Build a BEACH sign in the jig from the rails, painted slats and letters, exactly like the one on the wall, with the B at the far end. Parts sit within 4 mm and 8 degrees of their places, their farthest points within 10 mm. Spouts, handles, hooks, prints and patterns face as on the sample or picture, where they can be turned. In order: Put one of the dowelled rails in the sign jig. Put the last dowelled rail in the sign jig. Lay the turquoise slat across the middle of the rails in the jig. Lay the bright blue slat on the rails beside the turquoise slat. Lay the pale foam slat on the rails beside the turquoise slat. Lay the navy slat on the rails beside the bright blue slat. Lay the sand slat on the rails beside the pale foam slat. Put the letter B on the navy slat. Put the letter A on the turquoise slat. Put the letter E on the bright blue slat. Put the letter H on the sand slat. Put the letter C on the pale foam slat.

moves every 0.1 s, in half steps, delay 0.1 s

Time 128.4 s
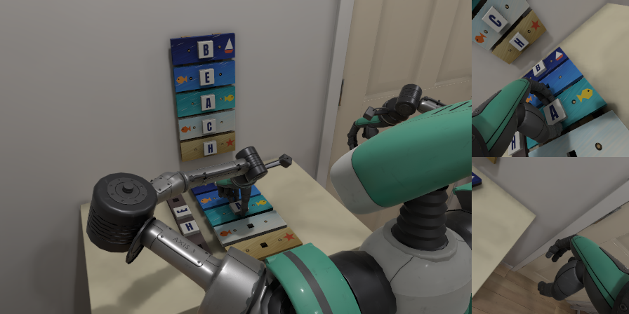C531 R595631481500600501459500591047t515515624i524578626m506578625r490540566l478539559e677608420 L504653443500600500540500408042t515482624i523425625m506425625r490457556l478458551e458588357

L500498500t500503500m500497500r500502506l501502505
L500486500m500497500r500501504
L497474500i500501500m500498500
L484472500i500502500m500499500r500500502l500500502
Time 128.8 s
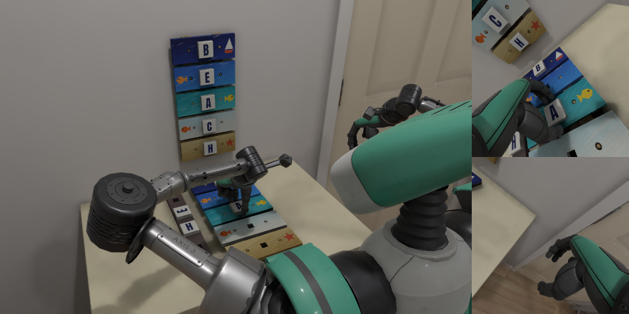C531 R595631481500600501459500591047t515515624i524578626m506578625r490540566l478539559e677608420 L504652443500600500540500408052t515486624i523418625m506421625r490459561l479461555e458588357

L467478499m500501500e493496479
L439486502r500500502l500500502e485502465
L412494504r500500502l500500502e480514458
L397500504r500500502e475526452
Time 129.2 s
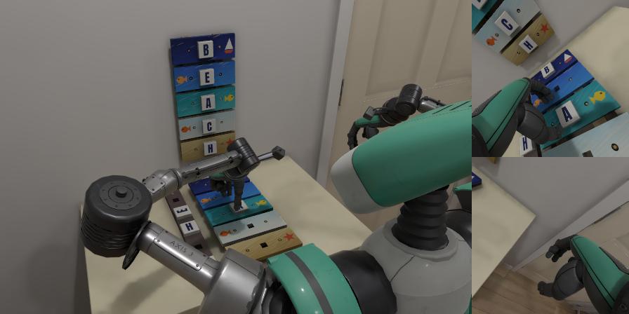C531 R595631481500600501459500591047t515515624i524578626m506578625r490540566l478539559e677608420 L497647444500600500540500408051t515486624i523420625m506420625r490459563l478461558e456587352

L392502503r500500502e480524455
L397510504l501500501e483522461
L407514504500500500500r500501501e489518473
L432518502r500501501
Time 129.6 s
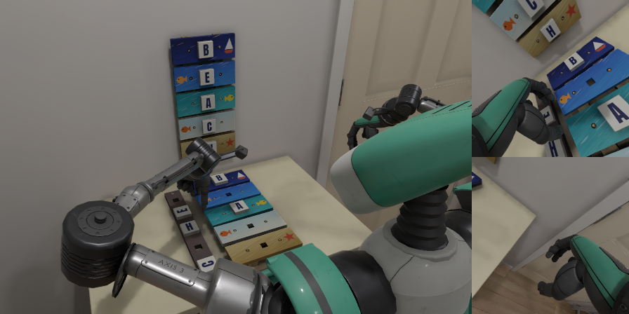C531 R595631481500600501459500591047t515515624i524578626m506578625r490540566l478539559e677608420 L475648445500600500540500408051t515486624i523420625m506420625r490459565l478461559e452592343

L456518501
L480512499
L494504501
hold
